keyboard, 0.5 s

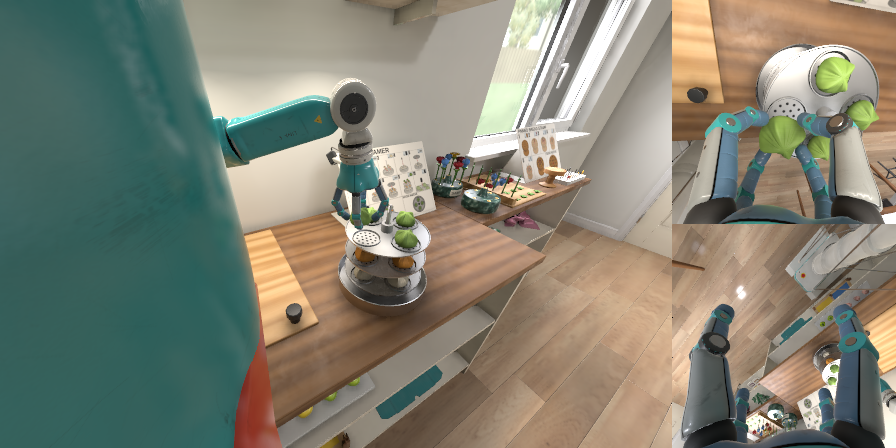R 328 -79 15, 0 100 0, -50 0 87, 126, tips 0 -73 123, 72 0 123, 0 72 123, -72 0 123. L 54 238 416, 14 99 10, 21 -12 97, 45, tips 0 28 123, 31 0 123, 0 -30 123, -28 0 123. Base. Head 60 32. Camera 472, 0 53 85, 100 0 0

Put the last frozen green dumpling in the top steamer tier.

L> d24 f2 s10 x4
